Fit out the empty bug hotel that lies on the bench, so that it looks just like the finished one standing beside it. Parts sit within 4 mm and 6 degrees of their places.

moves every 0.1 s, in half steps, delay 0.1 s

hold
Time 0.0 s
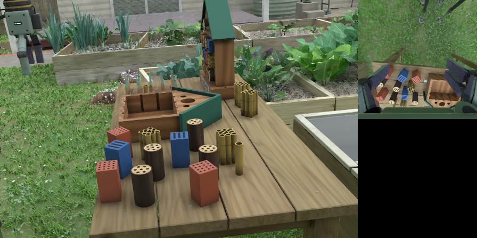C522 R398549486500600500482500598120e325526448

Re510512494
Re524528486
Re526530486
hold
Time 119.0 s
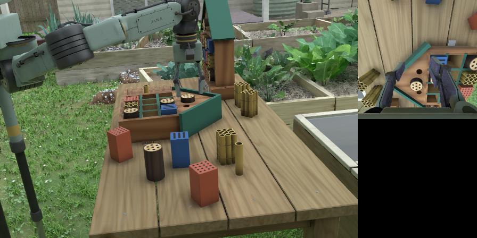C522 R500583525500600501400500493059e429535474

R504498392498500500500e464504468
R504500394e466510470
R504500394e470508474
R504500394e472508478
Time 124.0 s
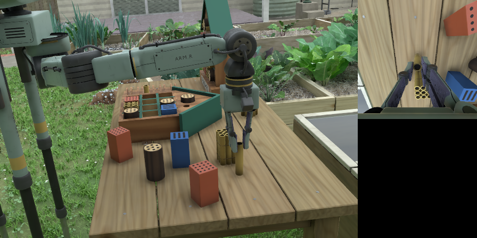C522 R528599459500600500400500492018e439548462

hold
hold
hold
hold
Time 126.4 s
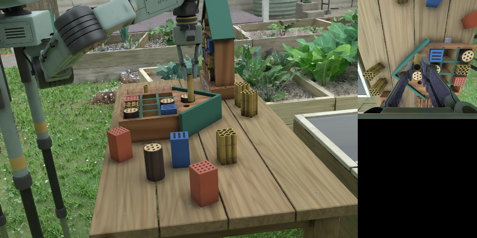C522 R501572534500600499400500492018e438525470

R484522544e532536502
R494522518
R500516504
hold
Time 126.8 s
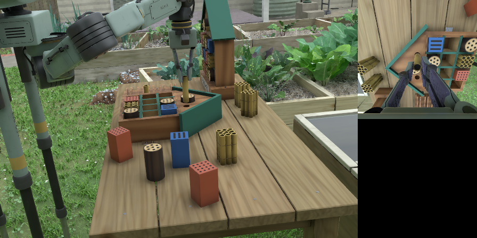C522 R498576542500600500400500492018e444530471

R500504500
hold
hold
hold
R500506500500500498500
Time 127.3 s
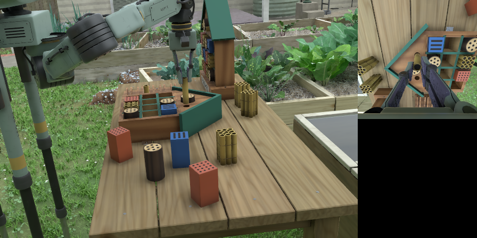C522 R498577542500600500400500492018e444530471

R500514500
R500518500
R500516500
hold
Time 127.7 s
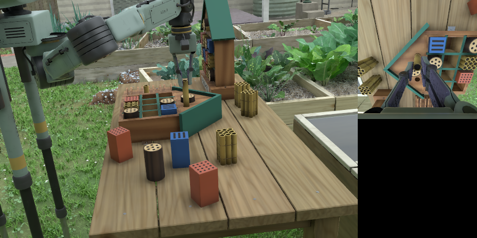C522 R498580542501600500400501492018e444532470

hold
hold
R500512500
R500526500
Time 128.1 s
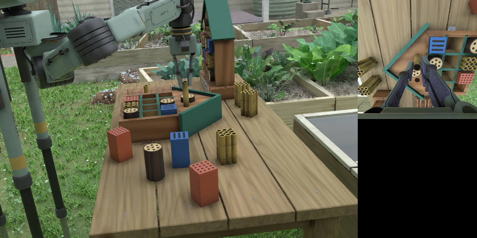C522 R498580542501600500400501492018e444532470

R502542500e500516494
R502552500e500516494
R500554500
R498546500
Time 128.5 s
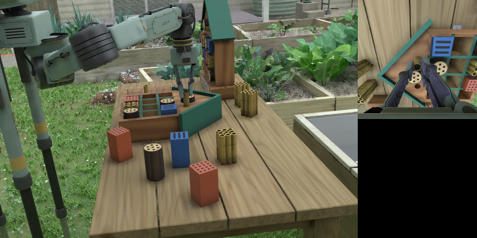C522 R498592542500600500400500492018e445537469

R500534500
R500520500
R500508500
hold
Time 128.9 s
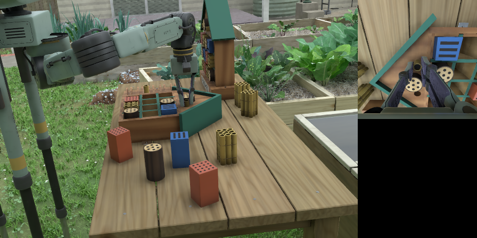C522 R498597542501600500400501492018e445539468

hold
R500500500500500500514
hold
hold
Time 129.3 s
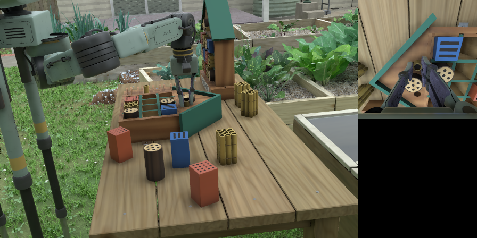C522 R498597542501600500400501492021e445539468

hold
R500498500
R500486500
R502470496
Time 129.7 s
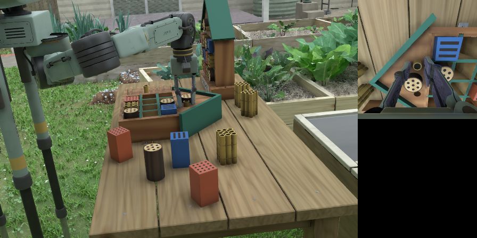C522 R498596542501600500400501492032e445539468

R508458480
R514456460e478480492
R524464432500498500500e470488484
R534474410500496500500e468502478
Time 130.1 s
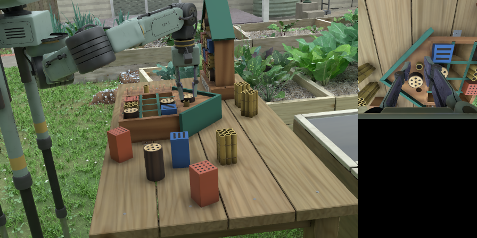C522 R500588536501600500400501492032e443537468

R538484398500496500500e468512476
R540492396500496500500e472514480
R538498398e480512486
R540500396498496500500e484512488
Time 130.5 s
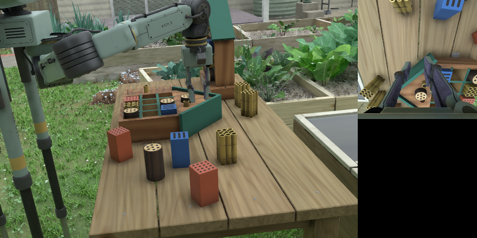C522 R508585514500600501401500489032e436538463

R540500396498496500500e488512490
R538502398500496500500e496510494
R538504400e500508498
R536508406498496500500e508508502
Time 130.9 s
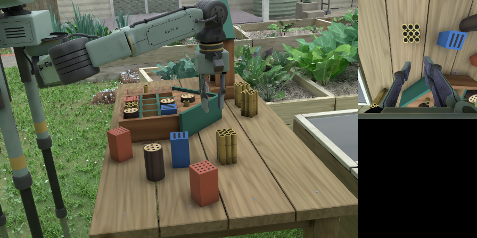C522 R517585492500600501401500486032e434541461

R528510426e508510502
R520512452498498498500e506508500
R510516476
R504516492
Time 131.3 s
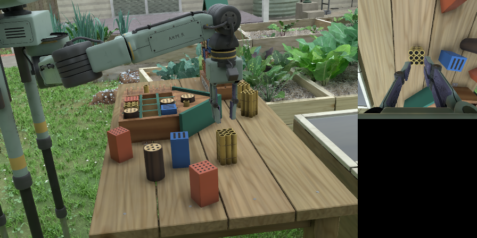C522 R522587478500600501401500484032e435543461

R502512500
hold
R500502502
hold
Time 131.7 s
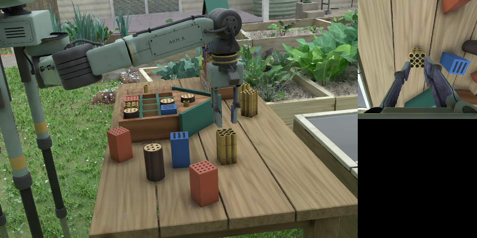C522 R522589477500600500401500484032e435544461

R500500500
hold
R500500500500500500528
hold
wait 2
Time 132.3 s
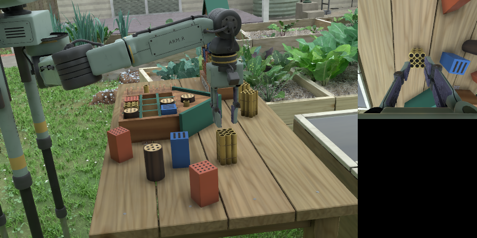C522 R522589478500600500401500484036e435544461

hold
hold
hold
hold
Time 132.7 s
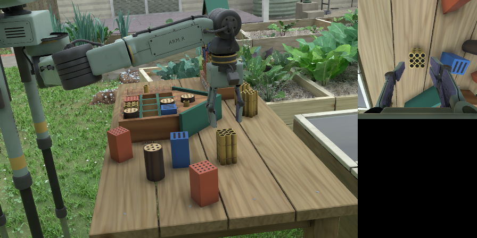C522 R522589478500600500401500484060e435544461

R500502500
R500508500
R500518500
R500534502500498500500
R500542502
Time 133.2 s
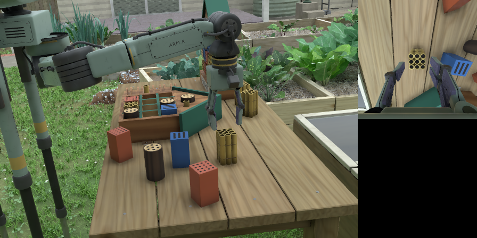C522 R522592478500600500401500484060e435545460

R500538500
R500526500e498506498
R500512500
R500502500
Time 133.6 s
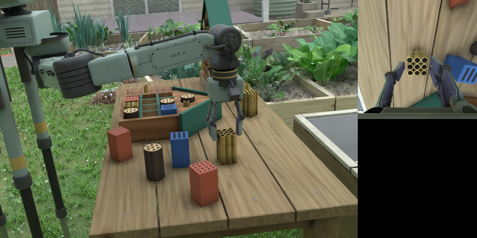C522 R522599478500600500401500483060e435549459

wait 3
R500500500500500500460
R500500500500500500460
R500500500500500500460
R500500500500500500460
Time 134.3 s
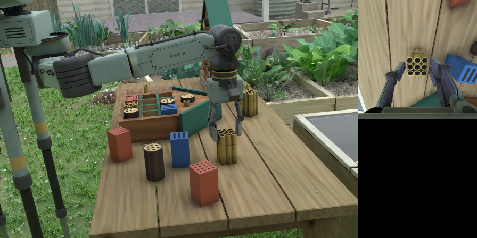C522 R522599478500600500401500483054e434549459

R500500500500500500460
R500500500500500500490
R500500500500500500490
R500500500500500500490
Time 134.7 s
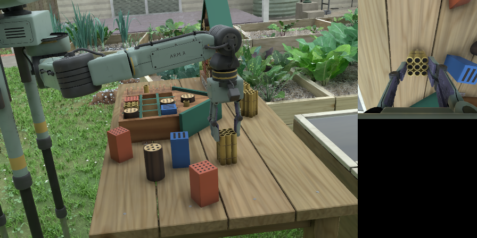C522 R522599478500600500401500483048e434549459

hold
hold
R500498500
R500484500
R500466502
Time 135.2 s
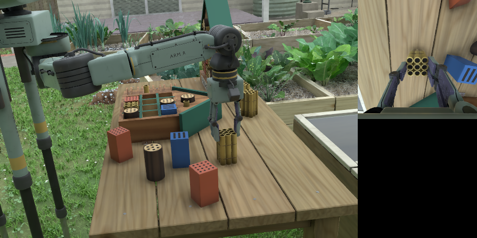C522 R522599478500600500401500483047e434549459

R494438506500496500500
R488414512500490500500e496456508
R476408522500482500500e492450508
R464414534500472500500e484458504
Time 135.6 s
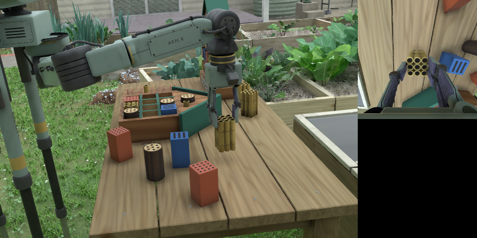C522 R521587479500600500402500480047e434543460

R456436542500466500500e478472498
R452458544500464502500e478484494
R452476546500462502500e478494492
R452486546502462502500e472484494
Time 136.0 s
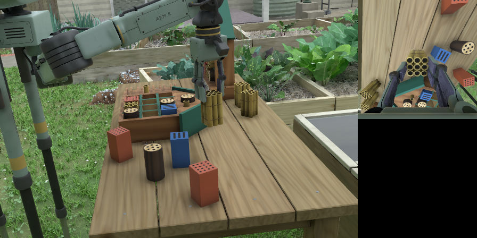C522 R512572487501600500409500458047e430537460

R452494546502462502500e468474496
R454498546500462500500e472484494
R452500548500462500500e478498492
R452502546502462502500e484508492
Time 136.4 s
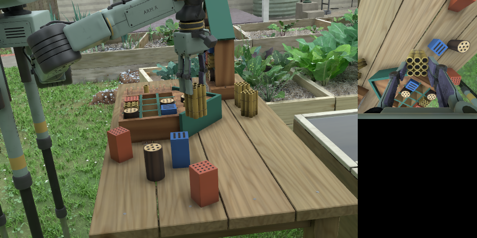C522 R502570497501600499425500434047e424533459

R454500544502464502500e488508494
R452500546500462502500e492510494
R452500546500462500500e492508494
R452500546502462500500e492504496
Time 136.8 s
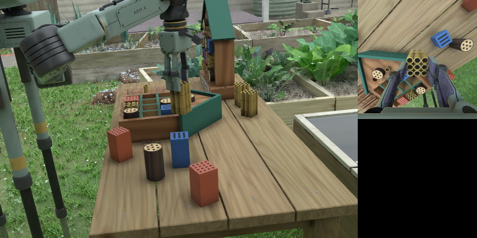C522 R490570508500600499449500414047e420535457

R452500544502464502500e482484500
R454502546500464502500e484476504
R454502548500462500500e492490502
R454502546502462500500e502508498
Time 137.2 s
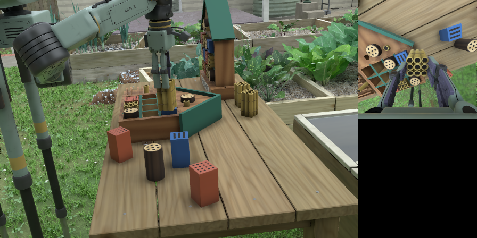C522 R481571517500600500472500404047e417532457

R452506544502464502500e508516496
R454510542500466502500e512514498
R466516534500472502500e510512498
R476520524500480500500e508512498
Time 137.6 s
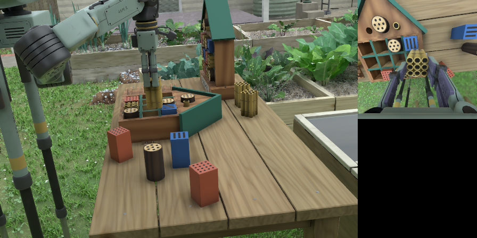C522 R471572526500600500498500400047e418534457

R488522512502490500500e504512498
R496518504
R500510500
R500504500
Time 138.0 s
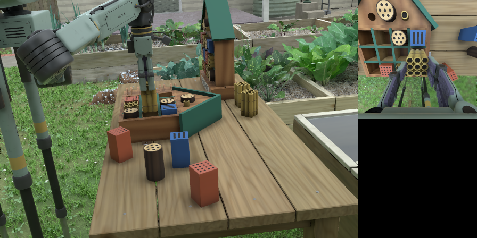C522 R468576530500600500508500400047e419536456

hold
hold
R500510498
R498520496
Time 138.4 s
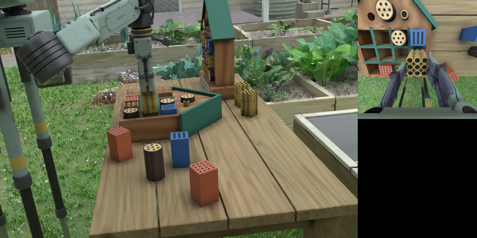C522 R468577530500600500508500400047e419537456

R498524498
R500526500
R500540500e500514498
R500554500e496520494
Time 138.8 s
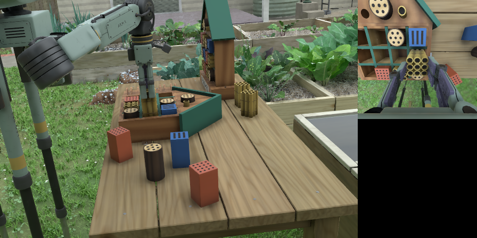C522 R468583529500600500508500400047e419540455

R500558500e498524494
R500554500
R500540500
R500524500
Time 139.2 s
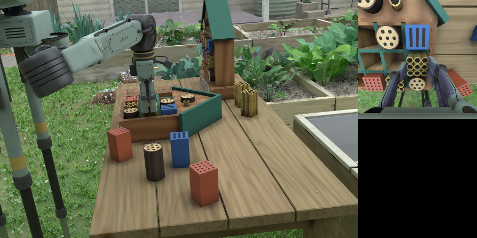C522 R468595529500600500508500400047e419545454

hold
hold
R500500500
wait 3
R500502500
hold
hold
R500502500500500500512
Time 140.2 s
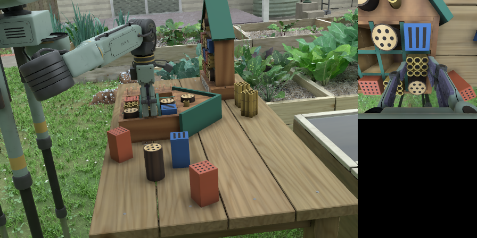C522 R468597529500600500508500400047e419547454

hold
hold
hold
hold
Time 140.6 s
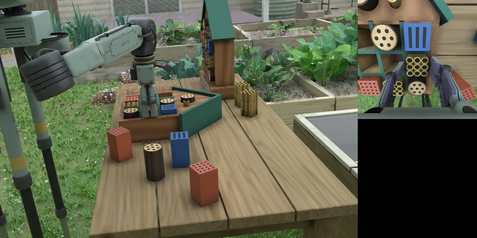C522 R468597529500600500508500400060e419547454

hold
R500492500
R500478500
R502466490500502500500
R508458476500508500500e482480500
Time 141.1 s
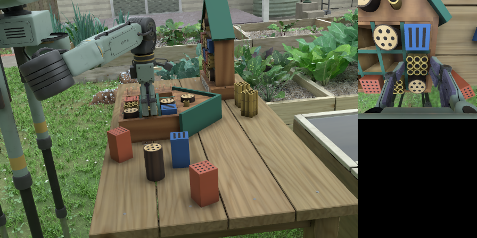C522 R468595529500600500508500400060e419546454

R518458450500518500500e466480496
R528468422500528500500e454492492
R534478406500534500500e442478494
R536488398500536502500e442464500
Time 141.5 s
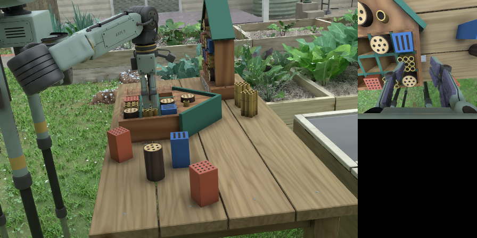C522 R471587519500600500495500400060e412543452

R538492396498536500500e454474500
R538496396498536500500e470494498
R538498396498536500500e482500498
R538500394498538498500e488502498
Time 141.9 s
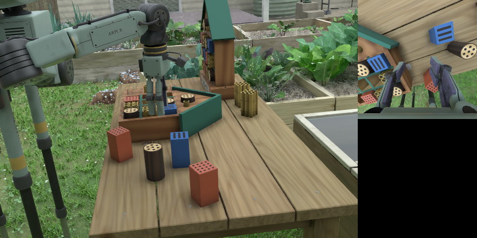C522 R479585497499600501469500405060e403539452

R538500396498538498500e496500500
R538502396498538500500e504500500
R538502396498536500500e514498502
R538502398498536500500e518500502
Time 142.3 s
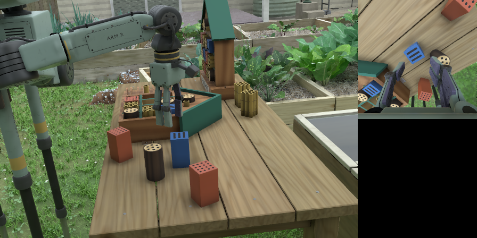C522 R488585474500600501444500417060e402539452

R538502398498536498500e524502502
R540502398498536498500e532506502
R538504398498536500500e538502506
R538506400498536500500e544504508
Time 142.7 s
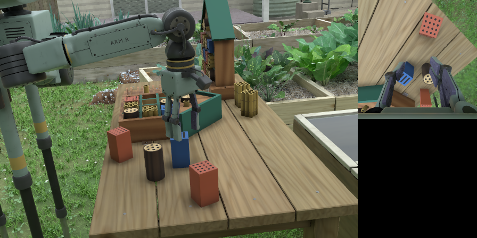C522 R496585452500600501424500435060e407539452

R534508414498530498500e540504508
R526512438498522498500e532506506
R516514466498512500500e520508504
R508518488498506500500
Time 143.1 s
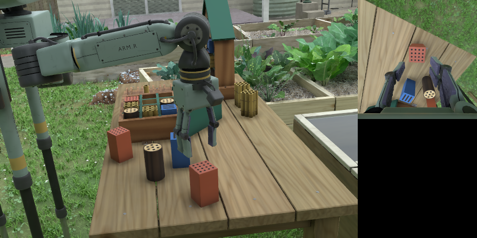C522 R502586434500600501411500454060e416540454

R504516500
R500508502
hold
hold
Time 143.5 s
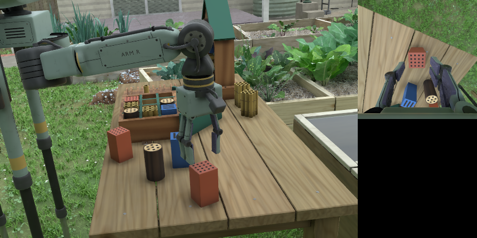C522 R503589432500600500410500456060e416542454

hold
R502510500
R502520502
R502534502
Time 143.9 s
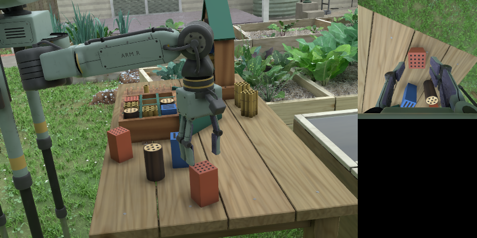C522 R503590432500600500410500456060e416542454

R500542500
R500538500
R500526500
R500514500
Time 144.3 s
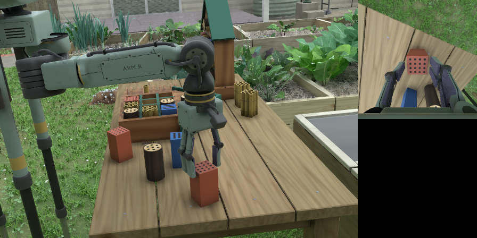C522 R503598433500600500410500456060e416547453

hold
hold
hold
R500498500500500500460
R500498500500500500460
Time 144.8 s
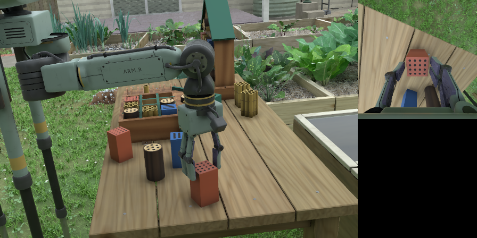C522 R503599433500600500410500456060e416548452

R500500500500500500460
R500500500500500500460
R500500500500500500460
R500500500500500500490
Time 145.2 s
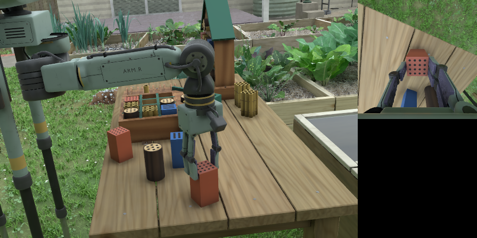C522 R503599433500600500410500456048e416548452

R500500500500500500490
R500500500500500500490
hold
hold
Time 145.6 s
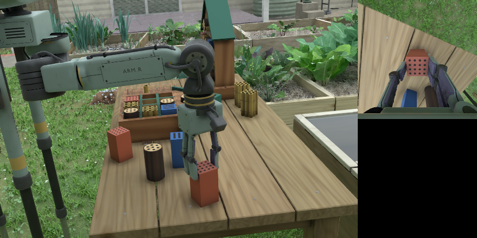C522 R503599433500600500410500456048e416548452

R500492500
R500478500e502482504
R500452506e502470506
R498424518e502462508
R494412536500502500500e496456510
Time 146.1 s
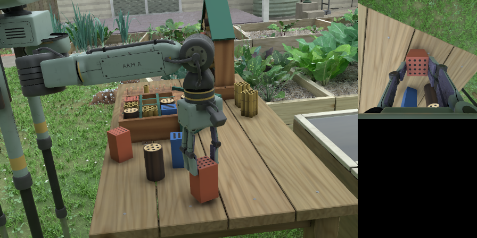C522 R503594433500600500410500456048e416544453

R490414558500504500500e488454510
R486426578500506500500e482460508
R486444592500508500500e482464508
R484464600500508502500e484468508
